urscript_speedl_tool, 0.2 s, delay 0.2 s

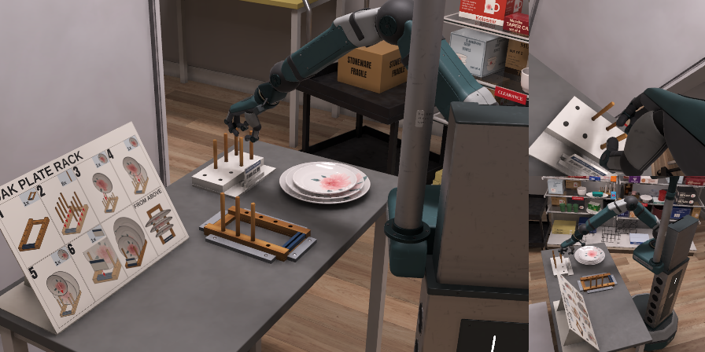R -56 807 1809, -5 100 7, -77 -8 64, 12, tips 18 28 106, 17 66 108, 6 43 74. Base. Camera 939, 0 45 89, 100 0 0

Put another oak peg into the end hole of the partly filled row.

speedl(in_tool([-0.040, 0.042, 0.048, 0.01, 0.00, 0.07]), a=5)
rq_move(225)
set_thumb([0.000, 0.000, 0.000])
set_index([0.000, 0.000, 0.000])
set_middle([0.000, 0.000, 0.000])
set_base([0.000, 0.000, 0.00])
